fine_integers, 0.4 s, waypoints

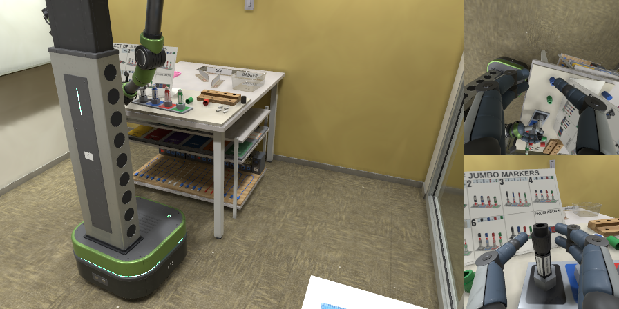R 401 189 882, 100 3 3, 3 -100 1, 42, tips 0 -30 146, 12 29 147, -12 29 147. L 275 568 1005, 0 0 -100, 97 26 0, 39, tips 0 29 146, 12 -27 147, -12 -27 147. Base. Camera -1124 -1146 1437, 80 40 -45, 46 -89 2
40093,18934,88155,-21854,-437,-22422,4195,0,-3037,14569,1151,2868,14672,-1151,2868,14656,27516,56788,100543,-19109,-24936,34,3908,0,2874,14564,1152,-2747,14686,-1151,-2743,14657,0,0,0

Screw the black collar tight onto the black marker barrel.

40030,18827,93302,-21835,-447,-22420,4221,0,-3054,14568,1152,2881,14665,-1152,2880,14650,27502,56770,100558,-19105,-24931,26,3967,0,2848,14544,1151,-2782,14694,-1151,-2778,14664,-1,7,2
